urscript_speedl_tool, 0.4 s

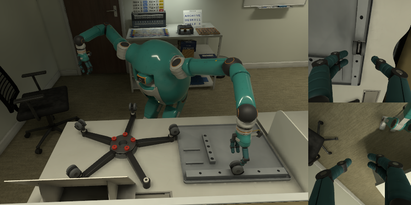R -535 680 1433, -1 100 -1, 88 0 -48, 38, tips 0 -28 146, 12 27 147, -12 27 146. L 351 726 625, 6 100 -3, 7 -3 -100, 56, tips 0 37 146, 12 -36 147, -12 -36 147. Base. Camera 872, -2 56 83, 100 3 0

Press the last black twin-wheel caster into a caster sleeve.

speedl(in_tool([0.000, 0.000, 0.000, 0.00, 0.00, 0.00]), a=5) # right
rq_move(178) # right
set_thumb([0.000, 0.000, 0.000]) # right
set_index([0.000, 0.000, 0.000]) # right
set_middle([0.000, 0.000, 0.000]) # right
speedl(in_tool([0.017, -0.006, 0.033, 0.00, 0.02, 0.08]), a=5) # left
rq_move(143) # left
set_thumb([0.000, 0.000, 0.000]) # left
set_index([0.000, 0.000, 0.000]) # left
set_middle([0.000, 0.000, 0.000]) # left
set_base([0.000, 0.000, 0.000])
